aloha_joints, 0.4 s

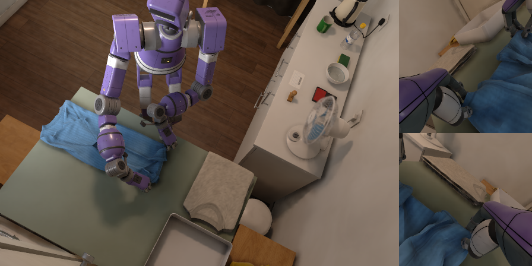R joints 61 24 -27 51 74 -65 -66, 594 -192 849, 6 9 -99, 49 86 11, 0, tips 15 48 120, 18 60 125, 4 57 124, -12 54 122. L joints 41 1 -65 96 -23 -105 84, 412 -45 848, 10 5 -99, -88 -46 -12, 1, tips 17 -43 122, 24 -60 125, 3 -60 125, -13 -55 122. Torso joints 493. Base. Camera 981 -260 2426, -35 23 -91, 21 96 16
[0.721, 0.014, -1.126, 1.670, -0.398, -1.828, 1.469, 0.01, 0.017, -0.043, 0.122, 0.024, -0.060, 0.125, 0.003, -0.060, 0.125, -0.013, -0.055, 0.122, 1.061, 0.424, -0.477, 0.888, 1.298, -1.139, -1.157, 0.00, 0.015, 0.048, 0.120, 0.018, 0.060, 0.125, 0.004, 0.057, 0.124, -0.012, 0.054, 0.122, 0.493, 0.000, 0.000, 0.000]

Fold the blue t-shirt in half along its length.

[0.734, -0.009, -1.201, 1.703, -0.516, -1.904, 1.474, 0.00, 0.019, -0.070, 0.108, 0.020, -0.040, 0.117, 0.004, -0.050, 0.121, -0.013, -0.054, 0.121, 0.998, 0.472, -0.391, 0.985, 1.399, -1.155, -1.193, 0.00, 0.019, 0.069, 0.109, 0.019, 0.040, 0.117, 0.004, 0.051, 0.121, -0.012, 0.054, 0.122, 0.493, 0.000, 0.000, 0.000]
